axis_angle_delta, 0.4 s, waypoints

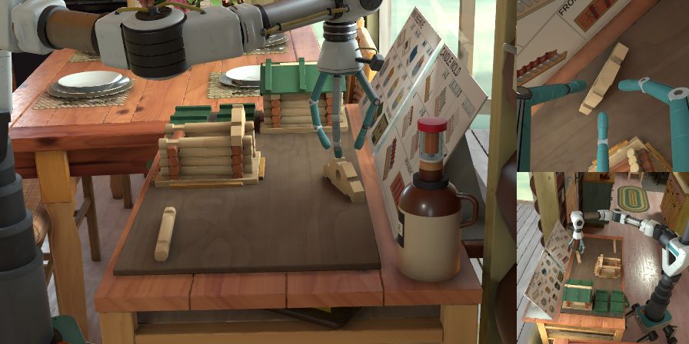R 596 -477 96, 0 0 -100, -99 10 0, 52, tips 0 -33 199, 28 16 199, -28 16 199. Base. Camera -116 -1828 620, 35 87 -35, 92 -39 -4

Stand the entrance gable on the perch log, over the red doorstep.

position: 0.0 0.0 -3.1; rotation: -0.99 0.13 0.01 0.4; gripper: 3.0; thumb: 0.0 0.7 -0.1; index: -0.7 -0.4 -0.1; middle: 0.7 -0.5 -0.1
base: 0.0 0.0 0.0
